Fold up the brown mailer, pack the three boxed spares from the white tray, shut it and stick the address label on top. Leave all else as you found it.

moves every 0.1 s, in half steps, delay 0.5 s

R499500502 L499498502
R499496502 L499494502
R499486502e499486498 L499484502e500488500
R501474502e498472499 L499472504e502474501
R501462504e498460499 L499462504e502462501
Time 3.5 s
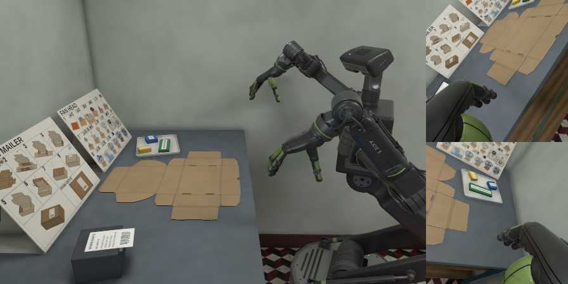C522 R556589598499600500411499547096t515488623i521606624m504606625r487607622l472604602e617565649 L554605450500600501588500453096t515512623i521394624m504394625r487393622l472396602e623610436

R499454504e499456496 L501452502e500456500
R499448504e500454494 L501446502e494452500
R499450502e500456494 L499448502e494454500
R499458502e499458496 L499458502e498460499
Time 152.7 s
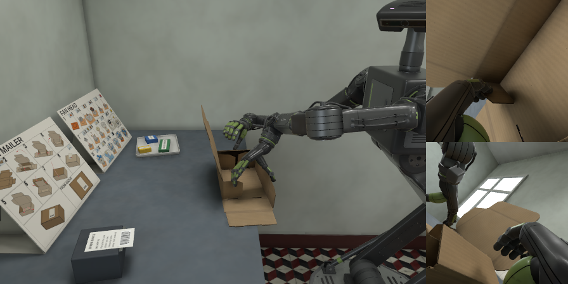C522 R522632577457558431482419444060t515509624i521584625m504584625r488585622l473587609e617624619 L533642507509589456599497513096t516523617i521384618m501384619r487383615l472386595e573573462

R498494462521482512500
R500496463523482513500
R498498464523484515500 Lt501500500m523495496
R499500466521484514500t500502500
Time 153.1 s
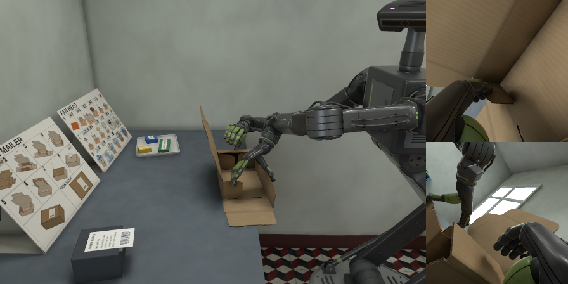C522 R521634568461560431497424435061t515509624i521584625m504584625r488585622l473587609e611623615 L533642507508589456599497513096t516522617i521384618m501384619r487383615l472386595e573573462

R500500479512490508500
R500498492
Rt500504501 Lt501501500m523495496
Rt500505501 Lt502501500
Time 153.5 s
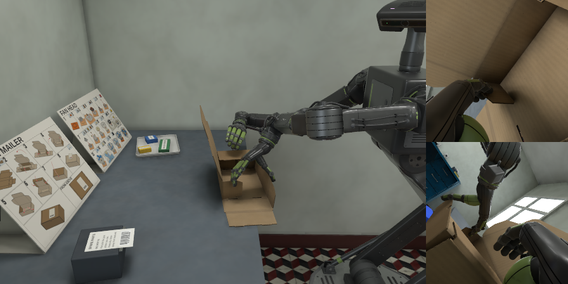C522 R521634561463568437513436424061t515508624i521584625m504584625r488585622l473587609e606619613 L533642507508589456599497513096t515523617i521384618m501384619r487383615l472386595e573573462

R500500494502500501500t500503500i500493500m500494500r500494500l500493500 Lt500500501i494507503m514497499r500504503l500504503
R498504493512504503500t499500500i500487501m500488501r500488500l500487500 L502508499t499493503i498505502m506501500r500506504l500506504
R494508492523510507500i500487501r500488500l499487500e507496519 L501508498i499504502m504502501r500505503
R494510492529512508500i500489500m500489500r500488500l499494500 Lt500492503m503502501l500502502
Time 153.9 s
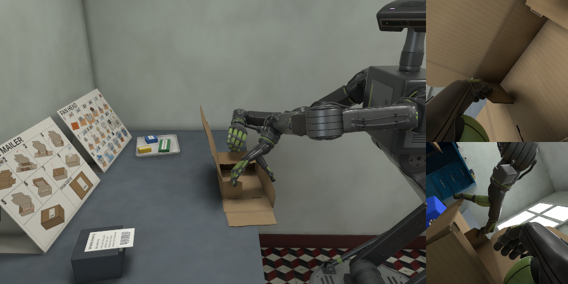C522 R521634559463570439519442421063t515506624i521584625m504584625r488585622l473587609e604617612 L533642507508589456599497513096t516523617i521384618m501383619r487383615l472386595e573573462

R495508496529512508500t500509500i500500499m500502499r500497500l500499500 Li499504502
R496508499529514506500m500504499 Lm504500500r500501501
R496508499529514506500t501513499i500500499m500501499r500499500l500497500 Lm504501501l500501501
R496508499529514508500t500508500i500496500r500497500 Lt501496501i499505502m504502501r500502501l500502501
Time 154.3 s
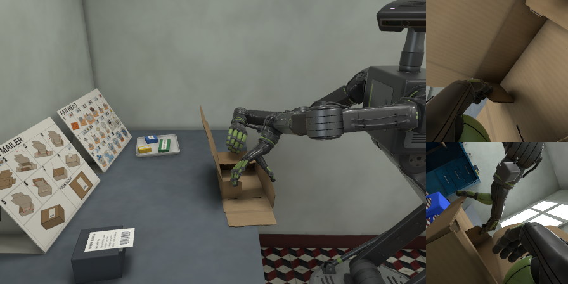C522 R520635558459575448517450415053t515505624i521573626m504574626r488575622l473575609e605617614 L533642507509589456599497513096t515520618i522384618m500385620r487388619l472391599e573573462

R494508498528514510500t500506499i500494499m500496500r500496500l500496500
R492514498527512516500t499507499i500493499m500496500r500496500l500496500
R492522498524510524500i500494499m500496500r500496500l500496500 Lt501500500
R492530500521508529500t499506500i500494500m500496500 Lt501502500i498503502m505500501
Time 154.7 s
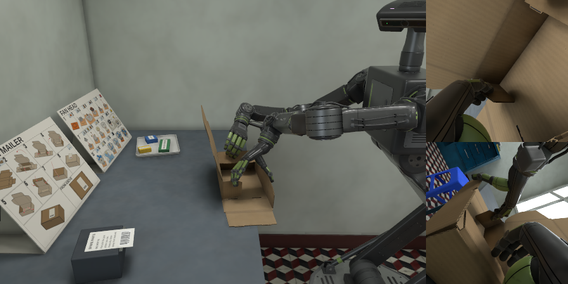C522 R518638559451582470510472405046t515512624i521573625m504575625r488571622l473573609e606615618 L533642507509589455599496513096t514517620i523384618m500386620r487389620l472392600e573573462

R489530501515504529500t500507500i500495500m500496500r500497500l500497500
R494518500509502519500t501508499i500494499m500496500r500497500l500497500 Lt500502499i498503501
Rt501509499i500493499m500495500r500496500l500496500 Lt501502499i498503501
Rt501509498i500492498m500495499r500496500l500496500
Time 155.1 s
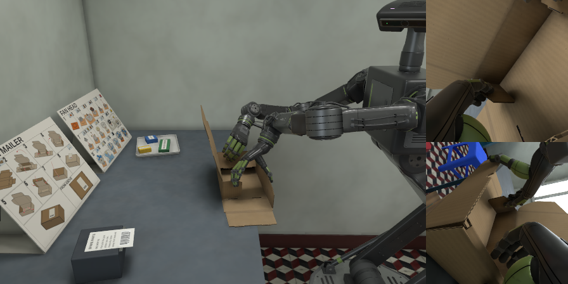C522 R516641560439579492503492400033t515519624i521566624m504569624r488566622l473568609e608615620 L533642507509589455599496513096t514515620i523385619m499387620r487390620l472393600e573573462

Rt501510498i500492498m500496499r500496500l500496500 Li498502501
Rt501512498i500495499m500496500r500497500l500496500 Lt501501500
Rt501510498r500498500
Rt501508499r500498500l500498500 Lm505500500
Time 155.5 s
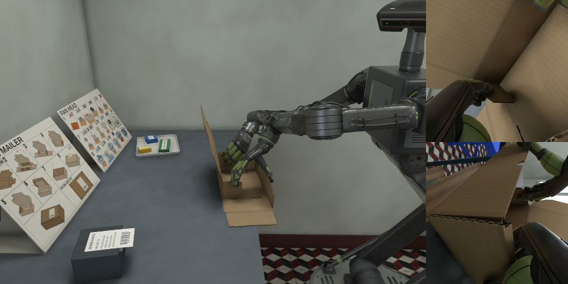C522 R514645561428569499501500400023t515524623i521561624m504564624r488562622l473564609e611618620 L533642507509589455599496513096t514518619i523384619m499386621r487390620l472393600e573573462

Rt501505499i499498500r500497500l500498500
R501500498499500504500t502514496i499491497m500497499
R499502502498500506500t503517495i499490496
R498504506500500508500t503519495i500488496m500495499r500498500l500498500
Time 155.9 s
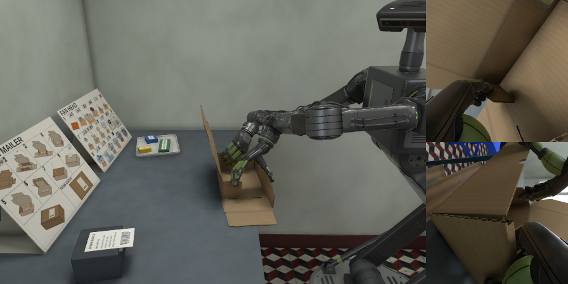C522 R514645561428570500501500400016t514528623i521557624m504559624r488558622l473559609e611618621 L533642507509589455599496512096t514519619i523384619m499386621r487390620l472393600e573573462

R498504506500498508500t503518495m500496499l500498500
R501502504500498506500t503517495i499490497m501496499r500496498l500497500
R499500502t503519494i499487495m501495498r500494497l500497500
R498498499t503520493i499485494m501493498l500497500
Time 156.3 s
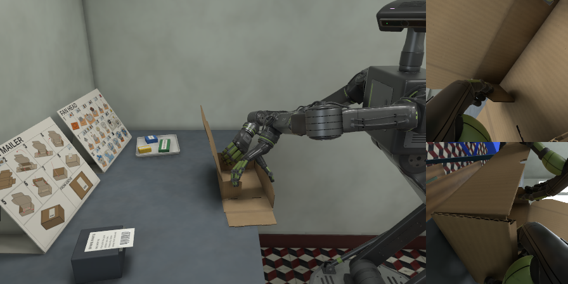C522 R514645562427568500501500400009t514531622i520553623m504557624r488555622l473558609e612619621 L533642507509589455599496512096t515520619i523384619m499386620r487390620l472393600e573573462

R498496501t504522492i499484493m500493497l500497500
R499494502t503524491i497483493m500492497r501495498l500497500
R499494502t503526490
R499494502t502527489i495483492m500492497
